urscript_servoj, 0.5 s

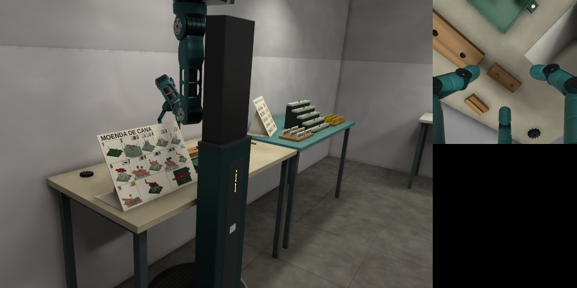R joints 20 -9 130 -35 -100 -132, 289 -140 202, -5 2 -100, -14 99 3, 75, tips 0 -46 152, 40 23 153, -39 23 152. Torso joints 838. Base. Camera -780 1058 576, 53 -80 -27, -82 -56 4
servoj([0.3416, -0.1605, 2.2709, -0.6114, -1.7494, -2.2980])
rq_move(126)
set_thumb([0.000, -0.046, 0.152])
set_index([0.040, 0.023, 0.153])
set_middle([-0.039, 0.023, 0.152])
set_torso([0.838])
set_base([0.000, 0.000, 0.0000])

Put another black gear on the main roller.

servoj([-0.0628, -0.0655, 2.1271, -0.4810, -1.6340, -2.3976])
set_thumb([0.000, -0.045, 0.152])
set_middle([-0.039, 0.023, 0.153])
set_base([0.000, 0.000, 0.0004])
